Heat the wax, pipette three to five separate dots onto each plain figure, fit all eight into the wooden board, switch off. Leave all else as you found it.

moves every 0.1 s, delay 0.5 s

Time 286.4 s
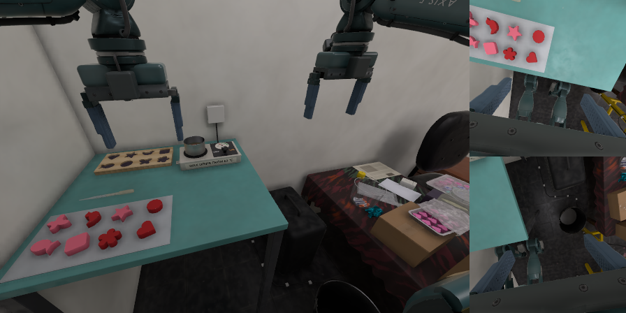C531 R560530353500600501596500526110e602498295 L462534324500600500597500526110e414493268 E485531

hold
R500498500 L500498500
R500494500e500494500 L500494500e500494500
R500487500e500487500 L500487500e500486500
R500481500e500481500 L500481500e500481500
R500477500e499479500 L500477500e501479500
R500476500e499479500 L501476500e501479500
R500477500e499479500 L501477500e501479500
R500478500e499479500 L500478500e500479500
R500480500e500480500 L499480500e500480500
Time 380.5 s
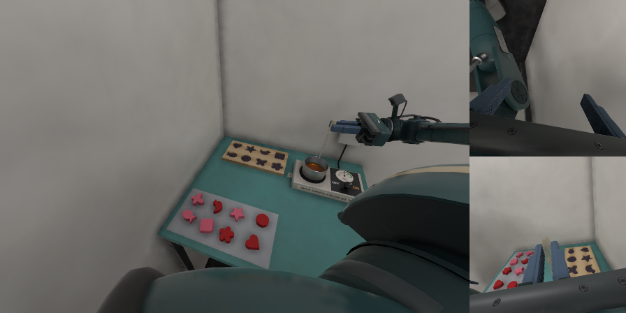C542 R575568364401503516516500599012e625529290 L437698202476581554406466509110e480586156 E473543

R500500500500500500504
hold
R500500500500500500504
R500502500
R500510500
R500518499
R500523499
R500526500
R500524501
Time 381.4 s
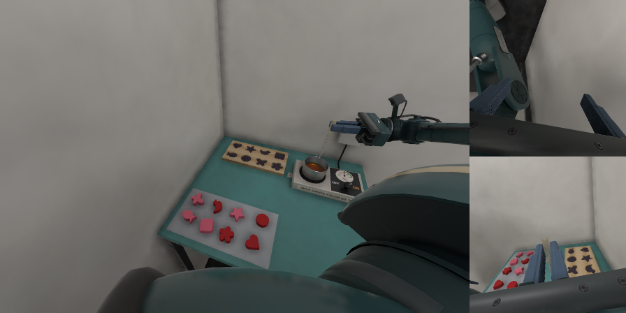C542 R575569364401503516517500599010e625530290 L437698202476581554406466509110e480586156 E473543

R499521500
R499513499
hold
hold
hold
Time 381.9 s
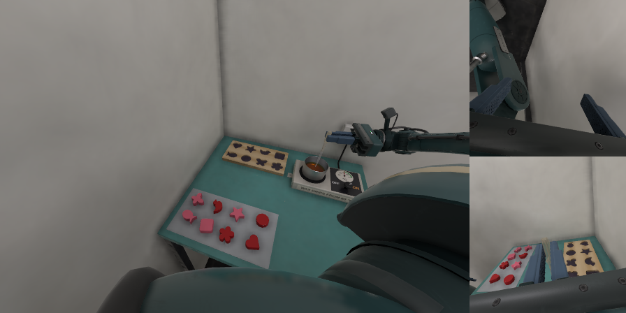C542 R575581364401503517517500599010e623534294 L437698202476581554406466509110e480586156 E473543

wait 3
R500500500500500500509
hold
R500500500500500500509
hold
R500500500500500500509
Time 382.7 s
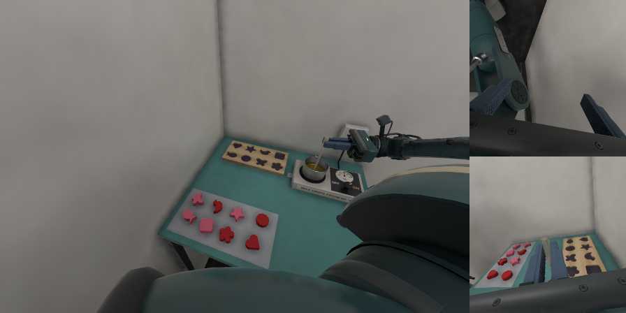C542 R575584364401503517517500599010e623536296 L437698202476581554406466509110e480586156 E473543

hold
hold
R500489500
R499478500
R496470496
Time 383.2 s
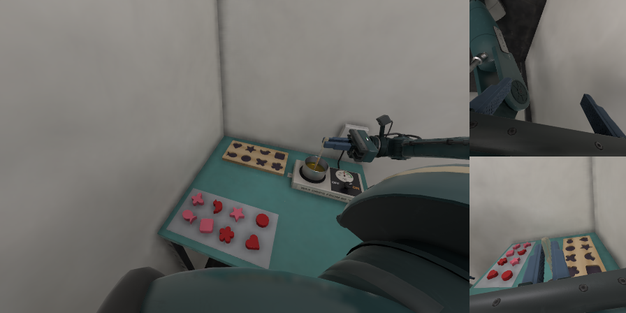C542 R575584364401503517517500599012e623536296 L437698202476581554406466509110e480586156 E473543

R491470491
R479479480
R468489469
R462496462
R461500461
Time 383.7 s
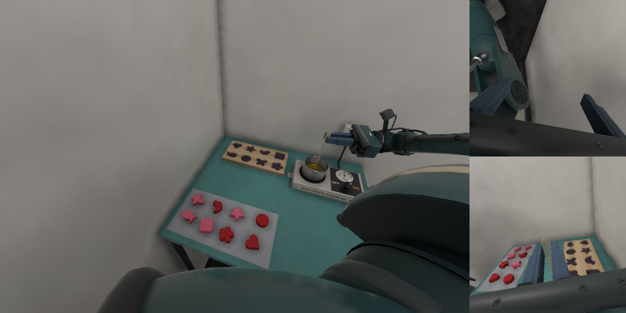C542 R574576363401503517517500599012e624532292 L437698202476581554406466509110e480586156 E473543

R460501461
R459501461
R460501461500498500500e502495488
R460502461500497500500e502500492
R463506463500494500500
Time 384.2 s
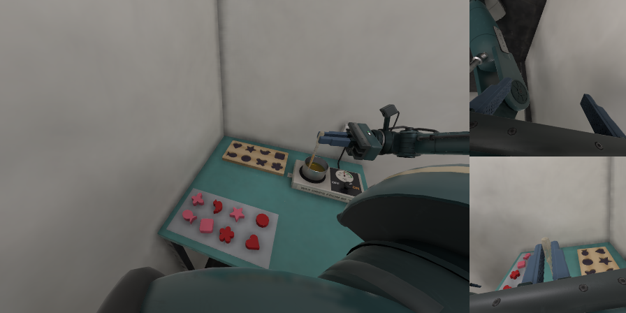C542 R558570347401503517517500599012e626521281 L437698202476581554406466509110e480586156 E473543

R466511465500489500500
R469517469500483500500
R473521473500479499500
R475523475500477499500
R476524475500476500500
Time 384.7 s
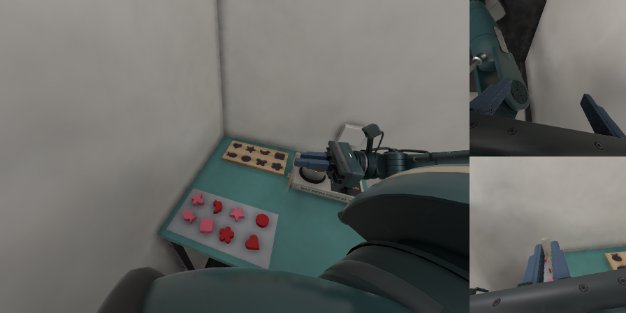C542 R536571325401503513513500599012e627519277 L437698202476581554406466509110e480586156 E473543

R479522478499478500500
R483519483499483500500
R489517488500489500500
R494515494501494499500
R498509497
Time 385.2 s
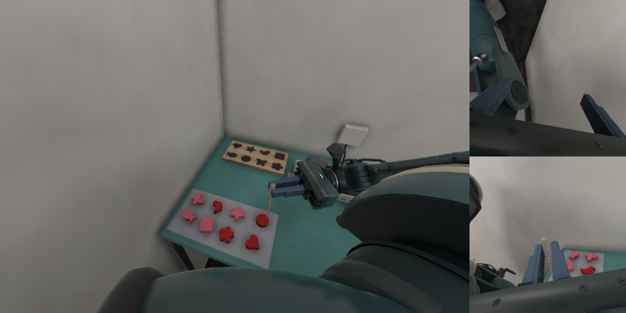C542 R520584309405503470470500595012e623533293 L437698202476581554406466509110e480586156 E473543

R500504499500500500500
hold
hold
R500499501500500500508
hold
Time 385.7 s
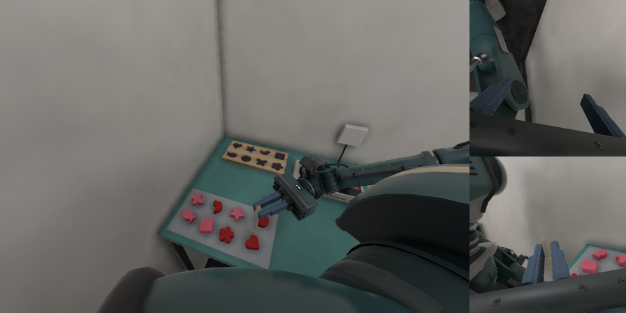C542 R516591304410504456456500590012e619543301 L437698202476581554406466509110e480586156 E473543

hold
hold
hold
R500500500500500500509
hold
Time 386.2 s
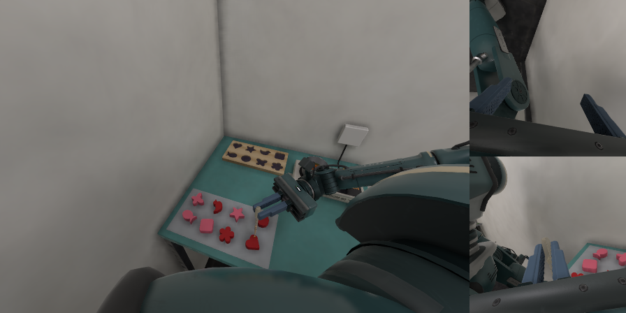C542 R516591304410503457457500590012e619544302 L437698202476581554406466509110e480586156 E473543

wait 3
R501501495
R502501490
R502501488
R502502490
R501501494
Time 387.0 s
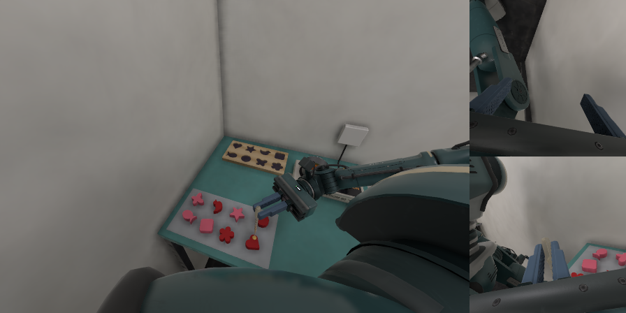C542 R516591304410503457457500590012e619543301 L437698202476581554406466509110e480586156 E473543

hold
hold
hold
R500500500500500500508
hold
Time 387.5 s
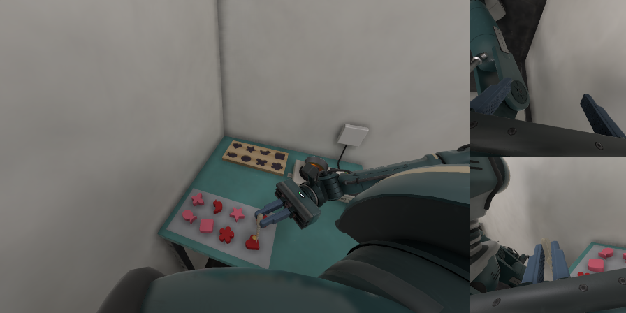C542 R517591299410503457457500590012e620542300 L437698202476581554406466509110e480586156 E473543

hold
hold
hold
R500500500500500500509
hold
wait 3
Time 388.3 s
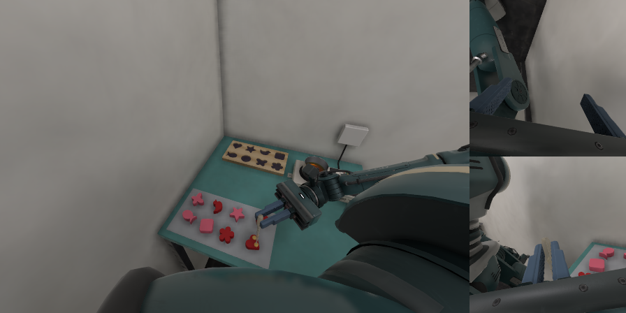C542 R517591299410503457457500590012e620542300 L437698202476581554406466509110e480586156 E473543

R495500501
R490500502
R488500503
R490500503
R494500502
hold
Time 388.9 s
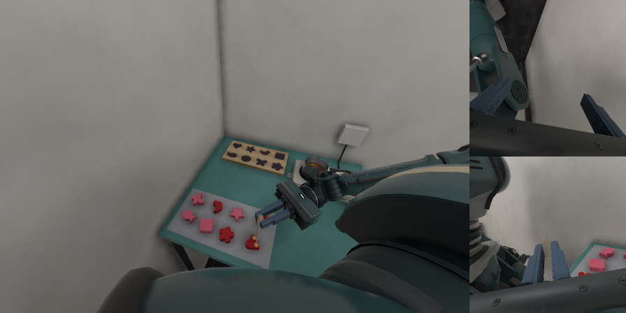C542 R516591300410503457457500590012e620543301 L437698202476581554406466509110e480586156 E473543

hold
hold
R500500500500500500508
hold
hold
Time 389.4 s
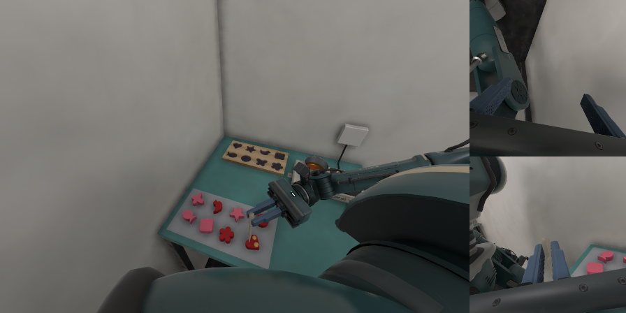C542 R512591301410503457457500590012e618545303 L437698202476581554406466509110e480586156 E473543

hold
hold
R500500500500500500509
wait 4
R506499508
R513497517
R519497525
R522499528
R520502526
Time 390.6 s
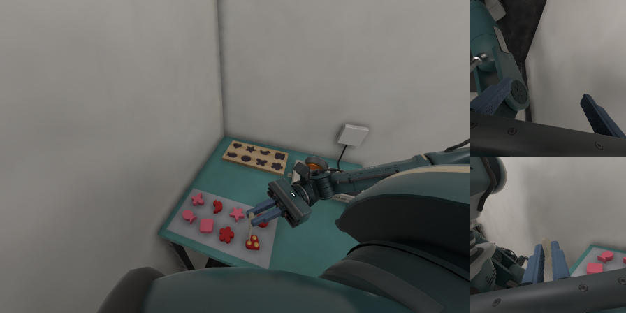C542 R512591301410503457457500590012e618545303 L437698202476581554406466509110e480586156 E473543

R515503520
R507502510
R502501503
hold
hold
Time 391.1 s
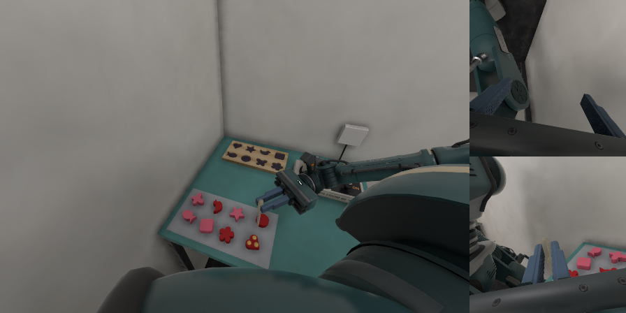C542 R520591312410503457457500590012e619543302 L437698202476581554406466509110e480586156 E473543

R500500500500500500508
hold
hold
hold
hold
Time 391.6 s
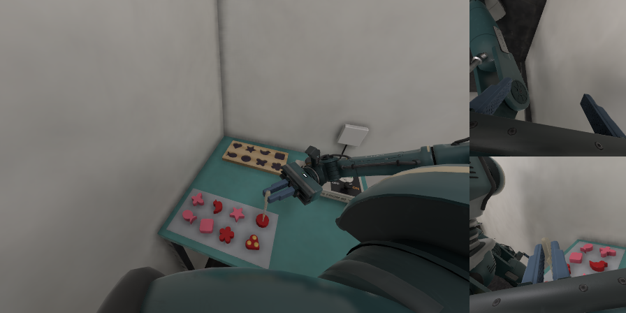C542 R523591316410503457457500590012e619544302 L437698202476581554406466509110e480586156 E473543

R500500500500500500509
hold
hold
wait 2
R497500504
R495500509
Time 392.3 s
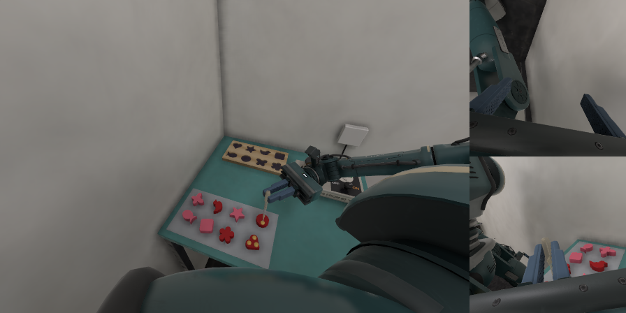C542 R523591316410503457456500590012e619544302 L437698202476581554406466509110e480586156 E473543

R495500511
R495500509
R497500506
hold
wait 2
R500500500500500500508
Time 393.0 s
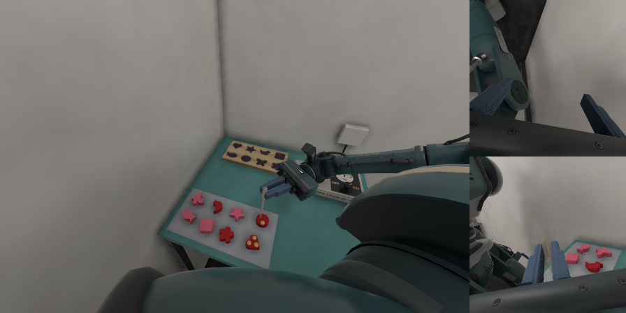C542 R521591320410503456456500590012e617546304 L437698202476581554406466509110e480586156 E473543

hold
hold
hold
hold
R500500500500500500509
hold
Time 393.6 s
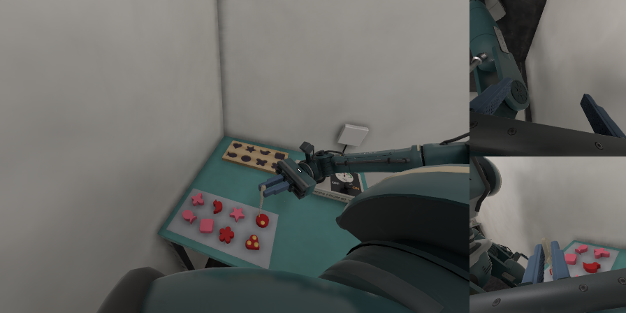C542 R521591320410503457456500590012e617546304 L437698202476581554406466509110e480586156 E473543

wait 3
R506492504
R513483510
R521473516
R527466521
R532466525500503500500
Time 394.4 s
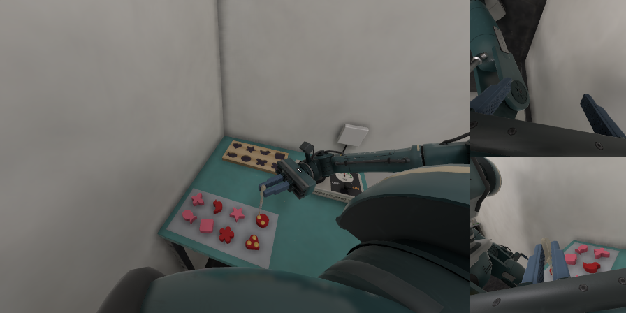C542 R521591320410503456456500590012e617546304 L437698202476581554406466509110e480586156 E473543

R534470527500506500500
R538477530500510501500
R542485534500514501500
R544493535500518500500e506490487
R544498535500520500500e505493488
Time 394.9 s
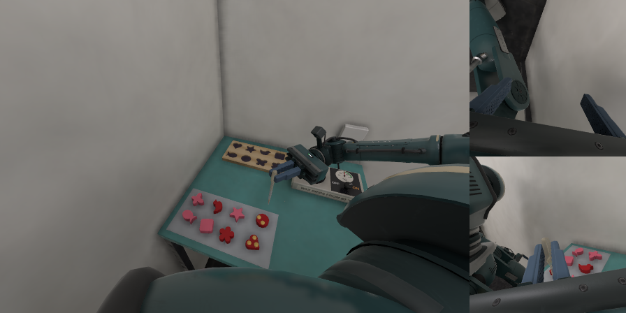C542 R531579328410504457457500590012e621538299 L437698202476581554406466509110e480586156 E473543

R545499536500521500500e504495490
R544501535500520500500
R540506532500518500500
R533511526500516500500
R519517516500510500500
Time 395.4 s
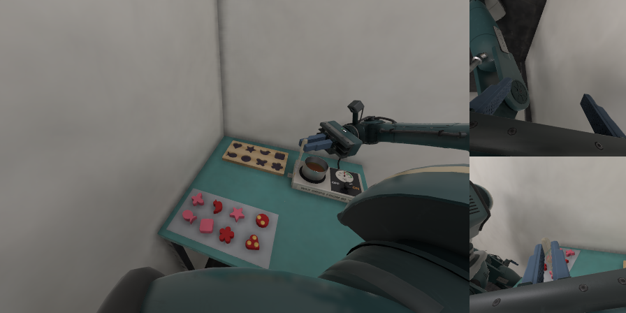C542 R553570346402503481481500598012e624532292 L437698202476581554406466509110e480586156 E473543

R508519507500504500500
R502513502500501500500
R500505500
hold
hold
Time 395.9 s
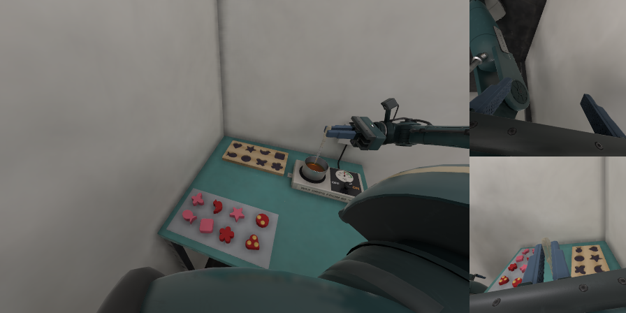C542 R574573363401503514514500599012e624532292 L437698202476581554406466509110e480586156 E473543

R500500500500500500504
hold
R500500500500500500504
R500501500
R500506500
